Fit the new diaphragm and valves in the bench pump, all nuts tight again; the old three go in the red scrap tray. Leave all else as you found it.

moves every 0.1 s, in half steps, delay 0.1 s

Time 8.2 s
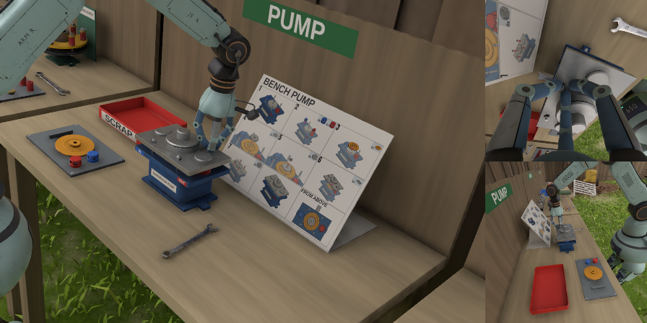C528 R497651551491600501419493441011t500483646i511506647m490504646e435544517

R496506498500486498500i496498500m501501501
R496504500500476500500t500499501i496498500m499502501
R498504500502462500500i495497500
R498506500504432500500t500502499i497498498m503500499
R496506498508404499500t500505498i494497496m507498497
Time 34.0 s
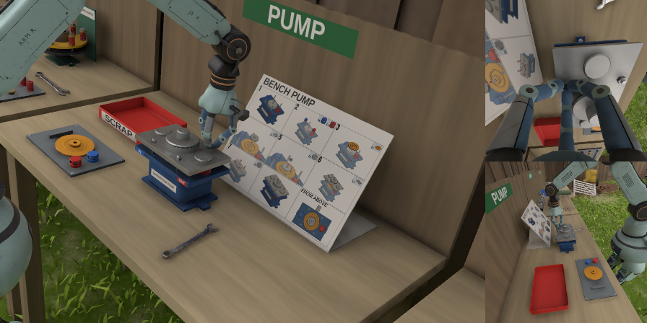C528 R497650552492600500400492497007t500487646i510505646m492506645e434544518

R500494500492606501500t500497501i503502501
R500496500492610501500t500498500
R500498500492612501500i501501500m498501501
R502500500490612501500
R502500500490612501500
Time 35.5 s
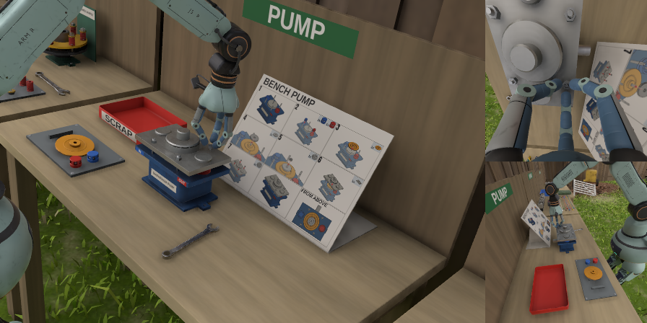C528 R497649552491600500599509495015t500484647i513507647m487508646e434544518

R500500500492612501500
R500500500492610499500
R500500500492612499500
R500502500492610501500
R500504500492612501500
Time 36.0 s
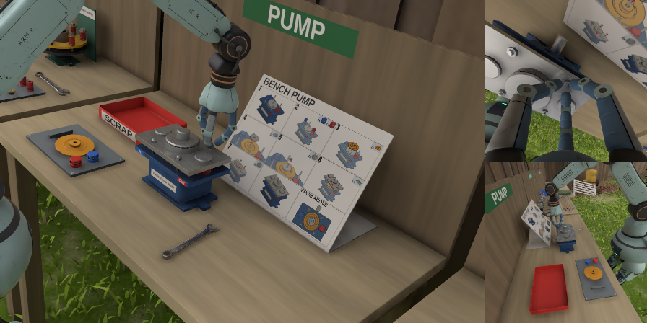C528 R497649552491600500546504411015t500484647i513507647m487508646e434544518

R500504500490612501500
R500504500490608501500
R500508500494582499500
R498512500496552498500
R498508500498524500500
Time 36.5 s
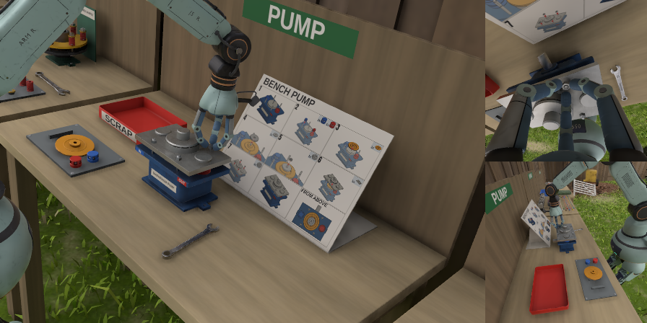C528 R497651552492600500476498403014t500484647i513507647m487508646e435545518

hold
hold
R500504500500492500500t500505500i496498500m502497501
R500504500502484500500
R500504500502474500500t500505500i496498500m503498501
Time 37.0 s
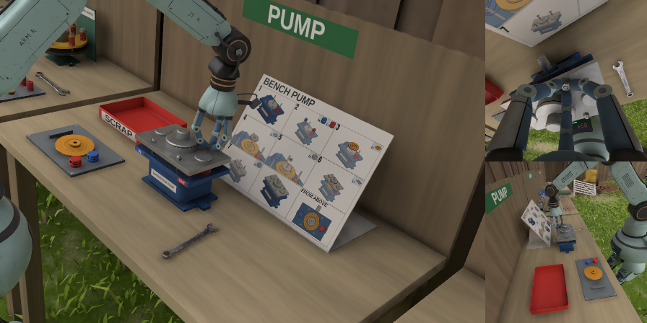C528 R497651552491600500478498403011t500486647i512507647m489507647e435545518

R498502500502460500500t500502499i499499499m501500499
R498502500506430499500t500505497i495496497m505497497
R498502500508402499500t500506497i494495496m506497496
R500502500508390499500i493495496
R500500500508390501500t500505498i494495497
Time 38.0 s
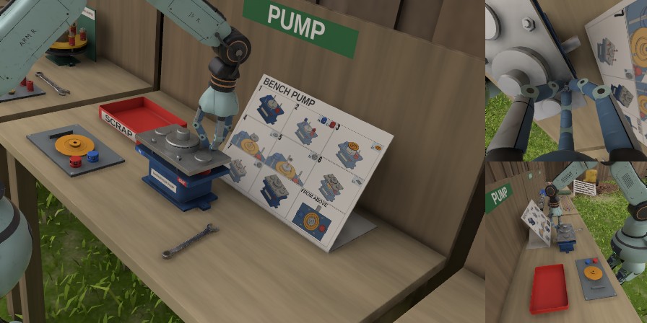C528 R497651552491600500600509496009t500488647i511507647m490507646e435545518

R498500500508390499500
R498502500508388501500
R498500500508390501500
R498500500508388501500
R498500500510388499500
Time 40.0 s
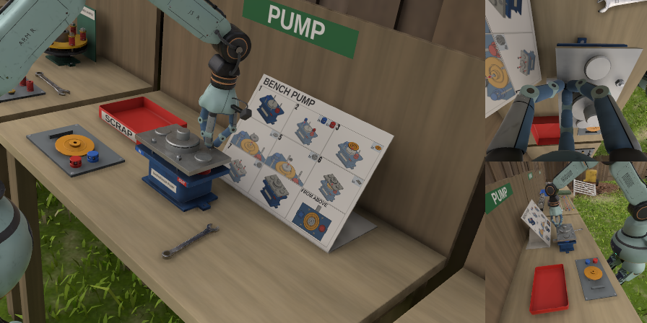C528 R497649553491600500403492475001t500491645i508503645m494505644e434544518

R502482500i498500499m500498500
Rm501498499
Rt500502501i498500502m500499502
R500500500
Rt500503501i498499501m501499502
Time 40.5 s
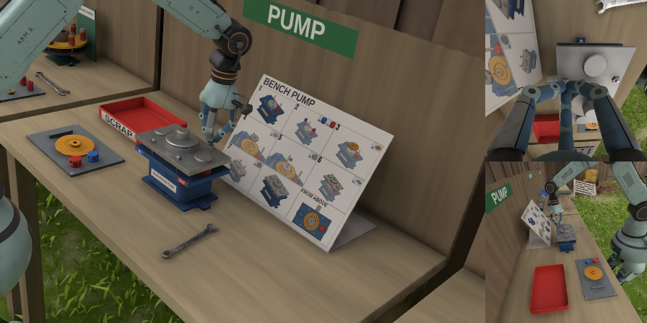C528 R497647552492600500403492476001t500491647i507504647m492504646e433544517

R500502500t500494500i506504500m494503500
R498512500500506500500t500493500
R498522500498520500500
R500514500496552500500t500497500
R500502500494582501500
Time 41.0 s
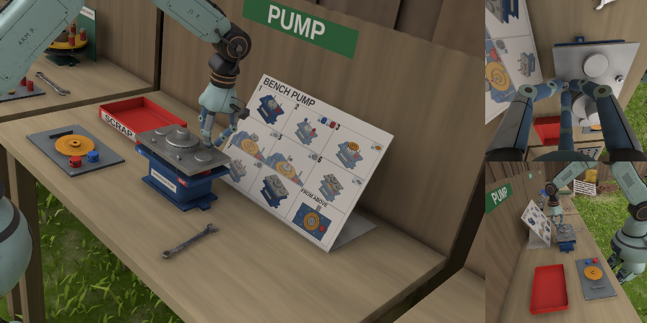C528 R497650553491600500401491495014t500485647i513508647m487507646e434544518

R500496500492598501500
R500496500492600501500
R500498500492600499500
R500500500492600499500
R500502500492600501500
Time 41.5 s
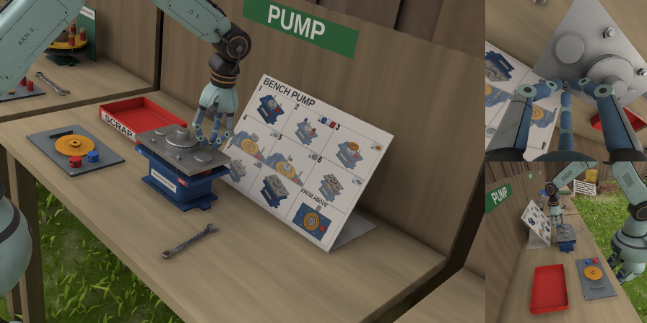C528 R497649552492600500436495577015t500485647i513508647m487507646e434544518

R500502500492600501500
R500504500492600501500
R500506500492596501500
R500508500494576501500
R500510500496550500500
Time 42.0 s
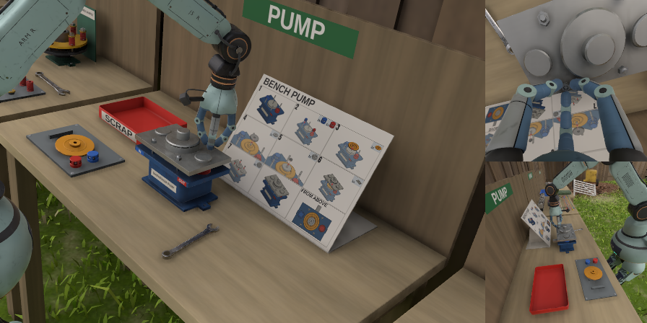C528 R497650552491600500517501599015t500485647i513508647m487507646e435545518

R498508500498524500500
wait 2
R500500500500500500500
hold
Rt500505500i495497500m500501500
R500500500500492500500
R500500500502484500500t500505500
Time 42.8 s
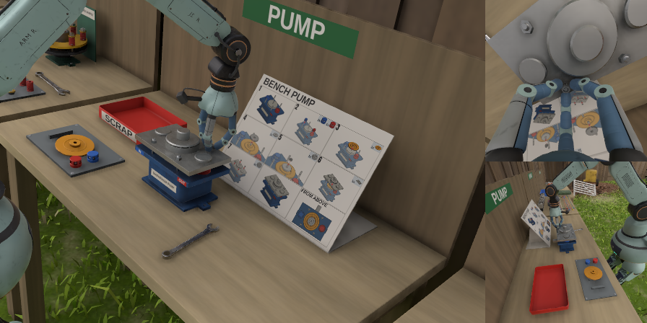C528 R497651552491600500525502597012t500488647i511507647m486508646e435545518

R500500500502474500500t500502499i498499499m501499500
R502500500504462500500t500505497i494496496m506497497
R502502500506438499500
R500500500506414499500t500506497i494495496
R500500500508402499500t500505498m505497498
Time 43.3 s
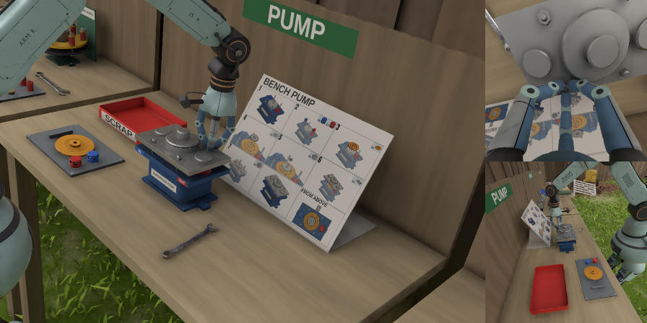C528 R497651552491600500477498597009t500488647i509507647m487507646e435545518

R500500500508400499500i496495497m504498498
R500502500508400499500i497493498
R500502502508398499500m505498498
R500500502508398499500
R500500502508400499500i495495497
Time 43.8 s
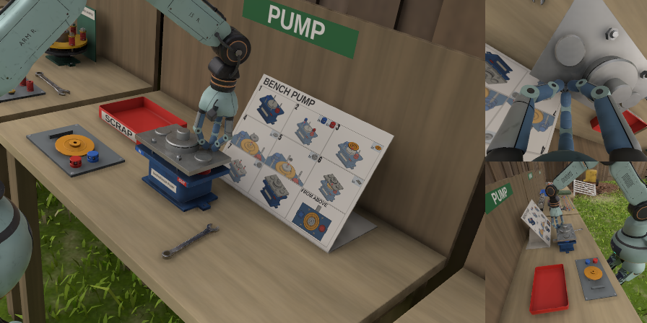C528 R497651552491600500408492539009t500488647i510505647m488507646e435545518

R498500500508400499500
R498500500508406499500
R500496500504440500500m502498499
R500492500
R500488502i495497497m501498499
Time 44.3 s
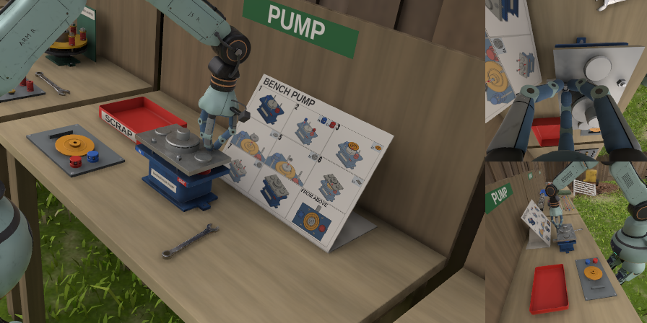C528 R497650552492600500403492476009t500487647i510505647m488507646e434545518

R500486500i496497498m501498500
R500484500
R502484500
R502490500
Ri496499498m504499498
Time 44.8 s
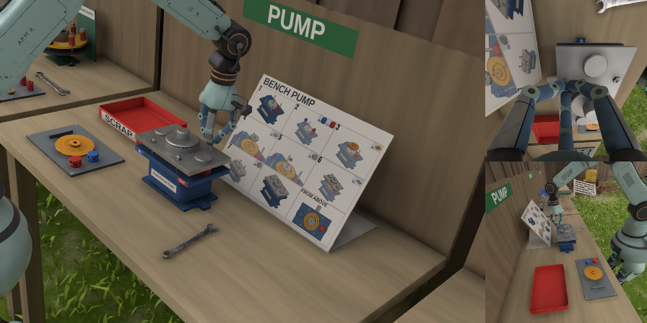C528 R497647553492600500403492476004t500492645i508503646m488506646e433544517

Ri496499498m504499498
Rt500502501i497499501m503499501
hold
Rt500496501i504502500m496502501
R498510500500504500500t500492500i507504499m495503500
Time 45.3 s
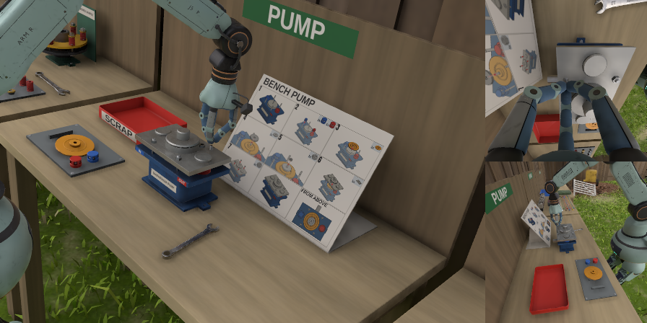C528 R497647552492600500403492476001t500492647i507504648m491505647e433544518

R498520500500514500500t500493500
R498516500496548500500
R500504500494586501500
R500498500492606501500
R500496500490612501500
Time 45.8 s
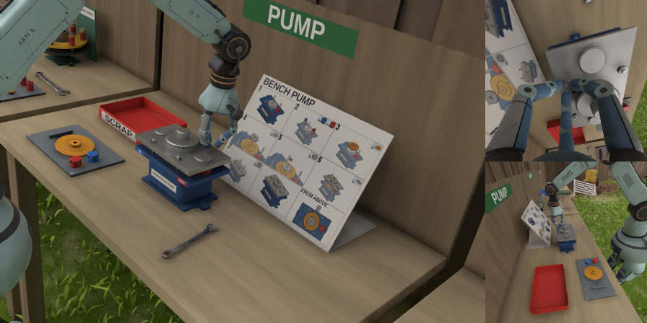C528 R497649552491600500405492531015t500485647i514508646m486508647e434544518

R500496500490612501500
R500498500492610499500
R500500500492612499500
R500500500492612501500
R500500500490612501500
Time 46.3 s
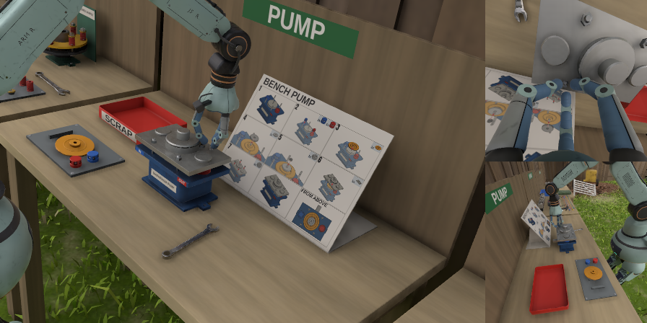C528 R497649552492600500470497595015t500485647i514508646m486508647e434544518

R502500500490612501500
R500500500492612501500
R500500500492612499500
R500500500490612499500
R500500500492610501500
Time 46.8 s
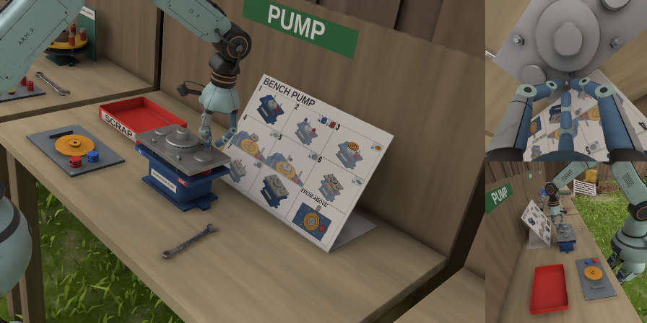C528 R497649552492600500575506566015t500485647i514508646m486508647e434544518

R500500500492612501500
R500500500492610501500
R500500500492610501500
R500500500490612499500
R500500500490612499500
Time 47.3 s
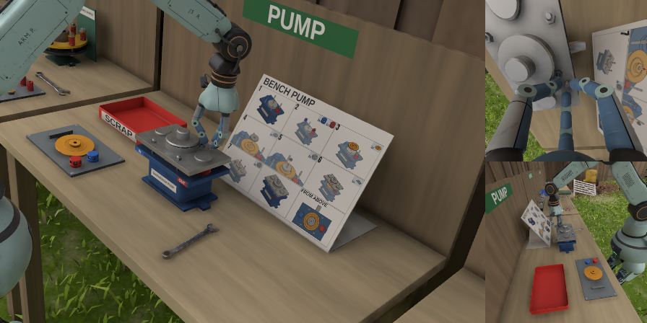C528 R497649552491600500597509479015t500485647i514508646m486508647e434544518

R500500500492612499500
R500502500492612501500
R500504500492612501500
R500504500492612501500
R500504500492608499500
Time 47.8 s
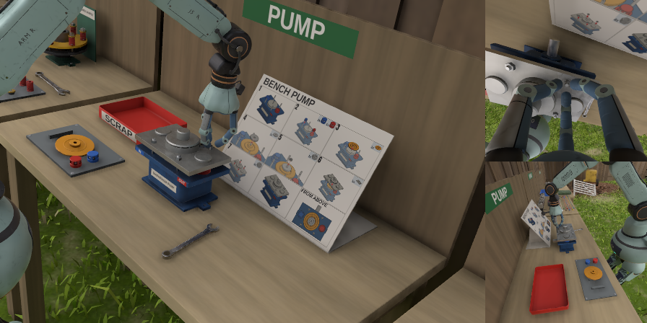C528 R497649552491600500530503405015t500485647i514508646m486508647e434544518

R498508500492588501500
R498512500494558501500
R500510500498530500500
hold
hold
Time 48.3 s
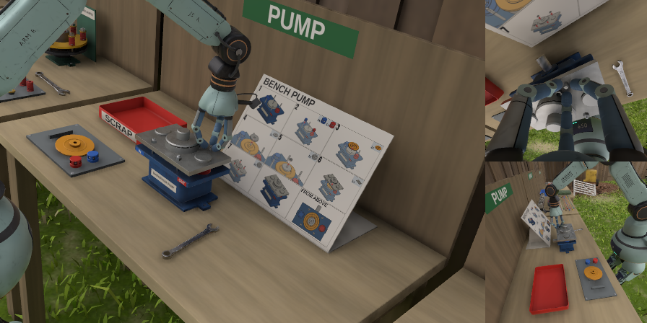C528 R497651552491600500472498404015t500485647i514508646m488509646e435545518

Rm499499501
Rt500504500i498498500m501497501
R500504502500494500500t500505500i496498501m503497501
R500504502500486500500t500505500i496498500m504497500
R498502500502474498500t500505500i495498500m504497500
R498500500504464498500t500501500i495497500m505497500
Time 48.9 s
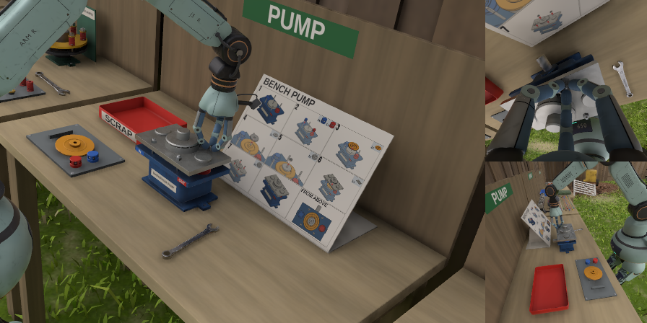C528 R497651553491600500479498402007t500489647i510506647m491506647e435545518

R500500500506438499500i500499500m505497500
R500502500506410501500t500504498i497498498m502498498
R500502500508394501500t500508497i494495496m506497496
R500500500510388499500t500507497
R500500500510388499500i495493496
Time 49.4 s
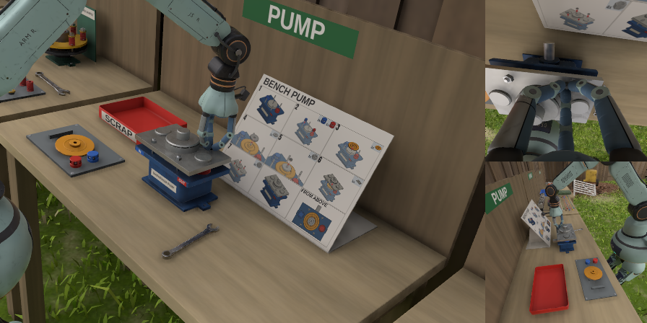C528 R497651552491600500560505420003t500491647i508508647m492503647e435545518

R500500500508388499500
R500500502508388501500i497491497m507500497
R500500502508388501500
R500500502510388499500
R500500502510388499500t500504498m508502497
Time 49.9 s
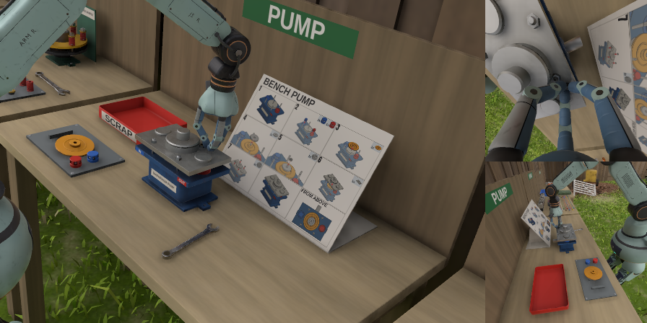C528 R497651552491600500599508512003t500492646i509506647m491501647e435545518

R500500500508388499500
R502500502508388501500i493496496
R502500502508388501500t500502499m509502496
R502500504510388499500i493499497
R502500504510390499500i494500497
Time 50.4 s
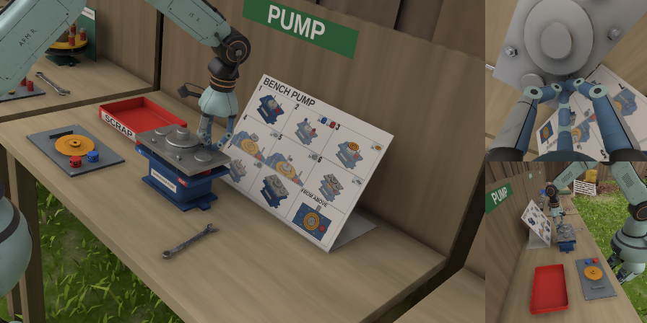C528 R497651552491600500548504587001t500493646i509502646m491500646e435545518

R500498504508390499500i494499497
R500498504508388499500t500501499
R501500506510388501500
R498500504510388501500t500504498
R497500504508390499500t500503499
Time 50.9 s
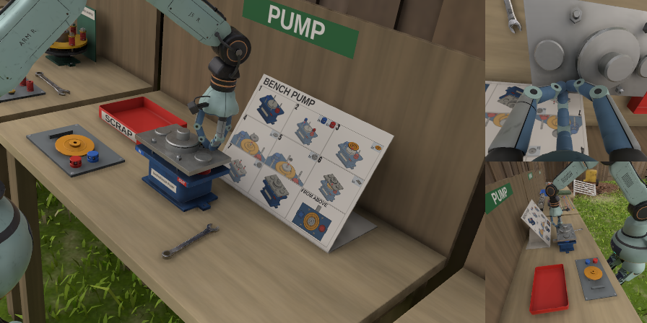C528 R497651552491600500440494580001t500492646i508503645m491498645e435545518

R497502504508388499500t500504498m509506498
R496502502508388501500t500503499
R496502500508388501500i496499499m508506499
R496504500508390501500
R496502500506424501500t500504498i497500499
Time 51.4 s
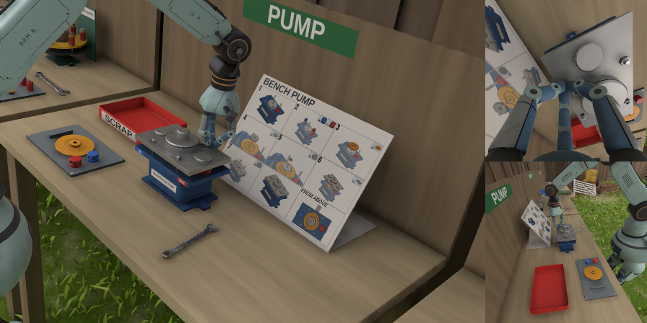C528 R497650553492600500400492499000t500492646i507502645m494501645e435545518

R496500498502470502500
R498496498
R500490498500500500500t500504498m503497498
R500484500i496499498
R502482500
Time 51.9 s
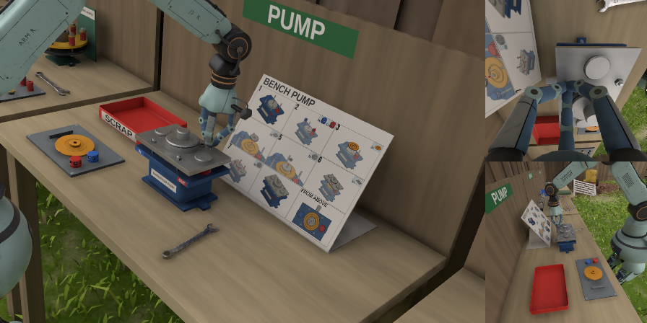C528 R497648552491600500403492475000t500493646i508503646m495504646e434544518

R502488500
hold
hold
R498512500500508500500
R498522500498520500500t500501499i497499499m502498498
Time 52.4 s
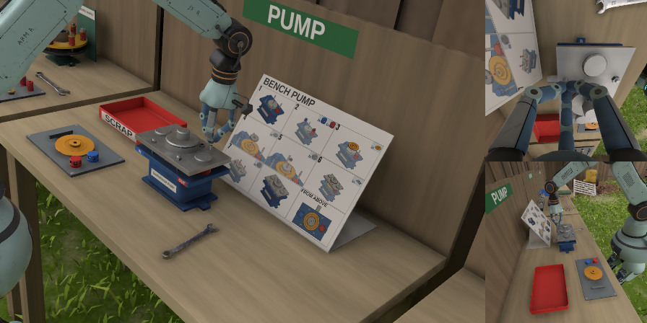C528 R497647552491600500403492478000t500493646i508504646m494504646e434544518

R498516500496556500500t500497500i502502500m497500500
R500504500492592501500t500493501i505504501m493503501
R500496500492606501500t500493501i505504501m493503501
R500496500492610499500
R500496500490612499500
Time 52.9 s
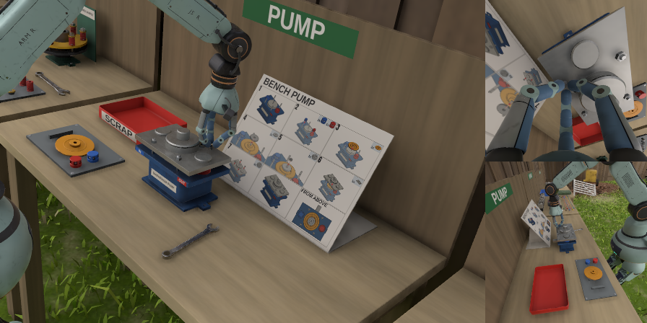C528 R497649552492600500416493554013t500485647i512507647m488507647e434544518

R500498500490612501500
R500500500492612501500
R502500500492612501500
R500500500492610501500
R500500500490610501500
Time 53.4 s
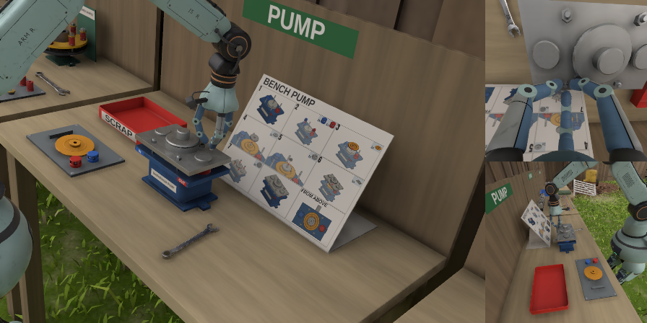C528 R497649552491600500505500600014t500485647i513508647m487508647e434544518

R500500500490610501500
R500500500492612499500
R500500500492612499500
R500500500492612501500
R500502500492610501500
